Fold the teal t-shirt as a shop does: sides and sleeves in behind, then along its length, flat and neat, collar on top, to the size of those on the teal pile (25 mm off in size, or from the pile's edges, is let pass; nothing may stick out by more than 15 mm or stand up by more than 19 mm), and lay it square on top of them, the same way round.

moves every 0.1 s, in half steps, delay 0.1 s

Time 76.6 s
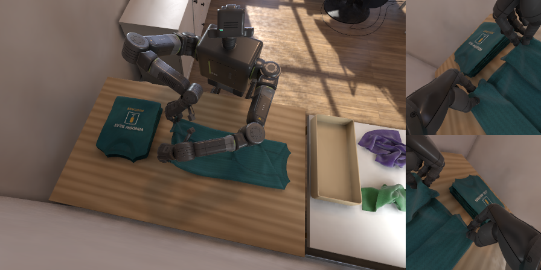C566 R462734373500600500401500488001t517534625i522550626m508551626r487547622l472549610e428661419 L458738329500600500593500464003t514467625i521450626m507449625r487451622l473451609e550708342

R501490502e503490505
hold
L501500502
hold
hold
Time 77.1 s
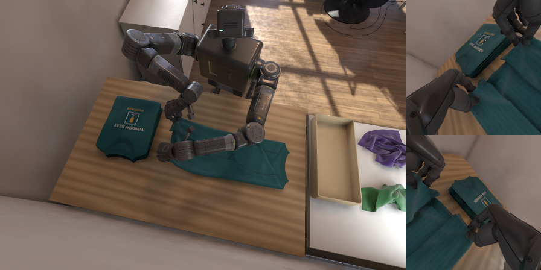C566 R462733373500600500401500488001t517534625i522550626m508551626r487547622l472549610e428658421 L458736329500600500593500464003t514467625i521450626m507449625r487451622l473451609e550707342

hold
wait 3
R498486501 L498486501
R495472503 L495474503
R493462504e502474521 L491464505
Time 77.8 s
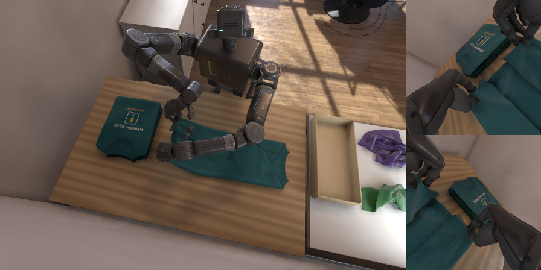C566 R461730373500600500401500488001t517534625i522550626m508551626r487547622l472549610e428657422 L457734329500600500593500464003t514467625i521450626m507449625r487451622l473451609e549706343

R493458504e511462526 L489460506
R493452504e508466528 L489454506
R493450504e501478524 L490452503
R493446504e499484523 L490448503
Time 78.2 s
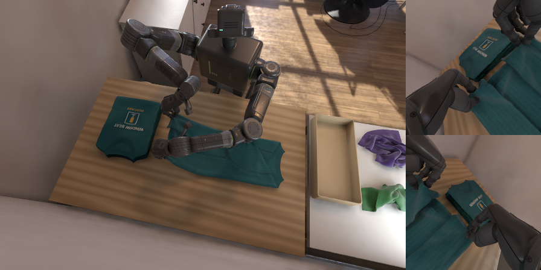C566 R460722374500600500401500488001t517534625i522550626m508551626r487547622l472549610e429652427 L455726330500600500593500464003t514467625i521450626m507449625r487451622l473451609e546701344

R493442504e501480524 L488444504
R495440503e513466529 L491442505
R496438502e519464531 L492440506
R497440504e513474525 L495442503
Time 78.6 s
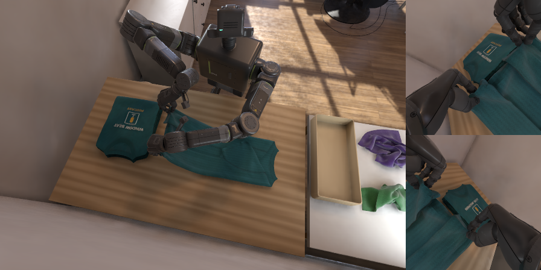C566 R458710374500600500401500488001t517534625i522550626m508551626r487547622l472549610e430646432 L452715330500600500593500464003t514467625i521450626m507449625r487451622l473451609e541694346

R496442502e506484520 L495444503
R498442501e506486515 L495444503
R499448503e507490512 L495450503
R499450503e507490512 L497452504e478452527
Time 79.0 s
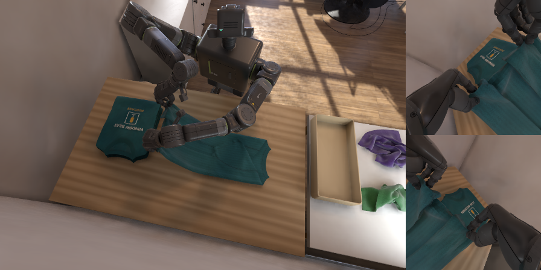C566 R457698374500600500401500488001t517534625i522550626m508551626r487547622l472549610e433642437 L451703330500600500593500464003t514467625i521450626m507449625r487451622l473451609e536685351

R499456503e506492508 L499458503e481454528
R501460502e507492505 L500460500e477462530
R503468501e506494503 L501468502e476472528
R503480501 L503482501
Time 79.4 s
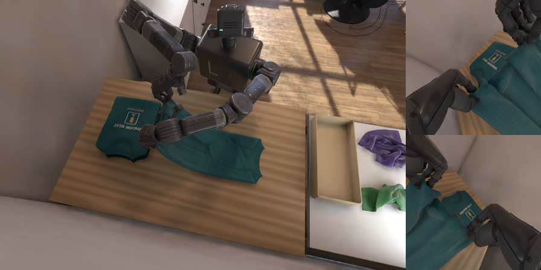C566 R457689374500600500401500488001t517534625i522550626m508551626r487547622l472549610e434639440 L450695330500600500593500464003t514467625i521450626m507449625r487451622l473451609e532676356

L504494503
hold
hold
hold
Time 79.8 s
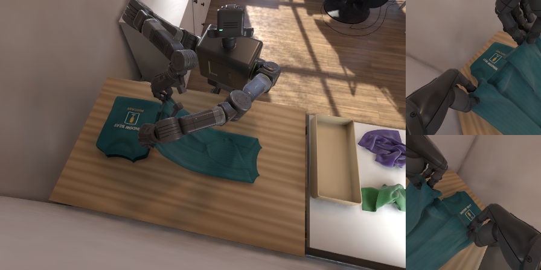C566 R457688374500600500401500488001t517534625i522550626m508551626r487547622l472549610e435639440 L450694330500600500593500464003t514467625i521450626m507449625r487451622l473451609e530674358

hold
hold
L504498503
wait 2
R516498501 L516498501
R530498498 L530498500
R543500495 L541500496
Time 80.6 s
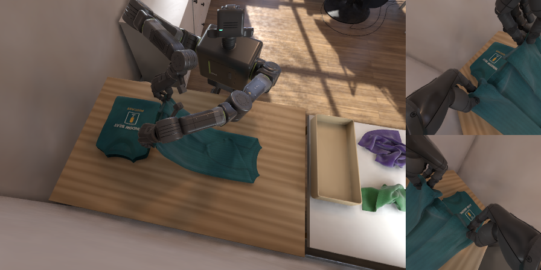C566 R458688374500600500401500488001t517534625i522550626m508551626r487547622l472549610e435639440 L451693331500600500593500464003t514467625i521450626m507449625r487451622l473451609e532675357

R547502495 L545502494e550506467
R549502494 L547504495
R553504493 L548504497
R557506492 L552506495
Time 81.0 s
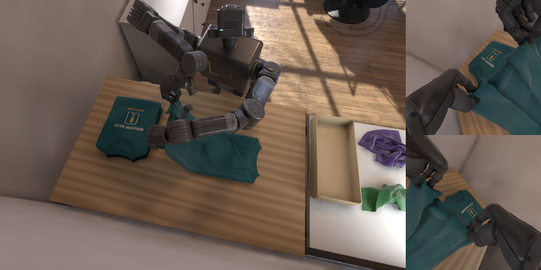C566 R467688373499600500401499488001t517534625i522550626m508551626r487547622l472549610e441637436 L460694329500600500593500464003t514467625i521450626m507449625r487451622l473451609e544677349

R559508491e543496475 L553508493
R561510491e545496474 L556512491
R562512490499500498500e546500471 L559514491
R563518491e547502469 L559514491
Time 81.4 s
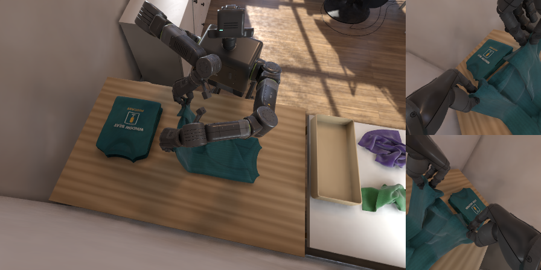C566 R481691370500600500401500488001t517534625i522550626m508551626r487547622l472549610e453636428 L473697327500600500593500464003t514467625i521450626m507449625r487451622l473451609e560681342

R563522491 L557520492
R559522491 L554522492
R556526491e531528452 L552524491e552518491
R553528493e519544442 L548526493e549516494
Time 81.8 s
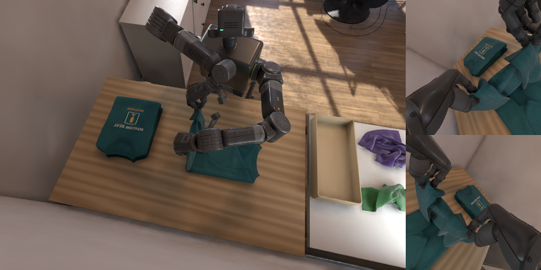C566 R493695368500600500401500488001t517534625i522550626m508551626r487547622l472549610e460637423 L483701325500600500593500464003t514467625i521450626m507449625r487451622l473451609e569685340

R548530493e523540449 L542528494
R544528493e530526464 L538530496
R541528496e534516475 L537526496
R535530497 L533528498
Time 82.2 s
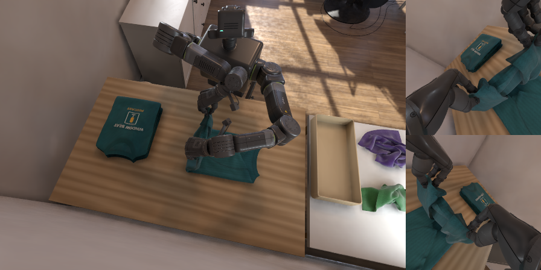C566 R504702365500600500401500488001t517534625i522550626m508551626r487547622l472549610e465644413 L493708323500600500593500464003t514467625i521450626m507449625r487451622l473451609e580689339

R530530498 L529528498
R526526498 L523524497
R521520498 L519520497
R512510501 L510512502
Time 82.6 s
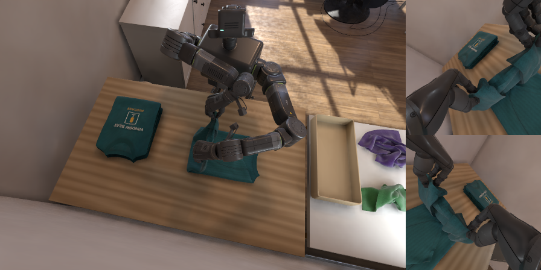C566 R511708364500600500401500488001t517534625i522550626m508551626r487547622l472549610e471647409 L500714321500600500593500464003t514467625i521450626m507449625r487451622l473451609e586693339

R504502503
hold
hold
hold
